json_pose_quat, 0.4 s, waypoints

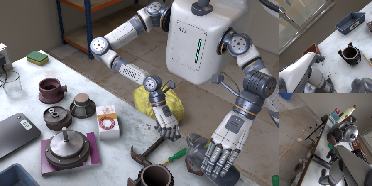R 304 79 8, 19 2 -98, 13 99 4, 24, tips 16 20 106, 16 74 107, 6 44 75, -10 40 66, -21 39 60. L 446 327 246, 0 0 -100, -100 0 0, 96, tips 15 12 123, 21 -106 124, 4 -106 125, -13 -107 122, -28 -104 102. Camera 979 464 874, -60 -47 -64, -64 76 5
{"right": {"position": [0.304, 0.079, 0.008], "rotation": [0.096, 0.069, 0.993, 0.014], "gripper": 0.024, "thumb": [0.016, 0.020, 0.106], "index": [0.016, 0.074, 0.107], "middle": [0.006, 0.044, 0.075], "ring": [-0.010, 0.040, 0.066], "little": [-0.021, 0.039, 0.060]}, "left": {"position": [0.446, 0.327, 0.246], "rotation": [0.000, -0.707, 0.707, 0.000], "gripper": 0.096, "thumb": [0.015, 0.012, 0.123], "index": [0.021, -0.106, 0.124], "middle": [0.004, -0.106, 0.125], "ring": [-0.013, -0.107, 0.122], "little": [-0.028, -0.104, 0.102]}}

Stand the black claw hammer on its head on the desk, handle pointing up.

{"right": {"position": [0.304, 0.079, -0.002], "rotation": [0.096, 0.065, 0.993, 0.015], "index": [0.016, 0.074, 0.108]}}
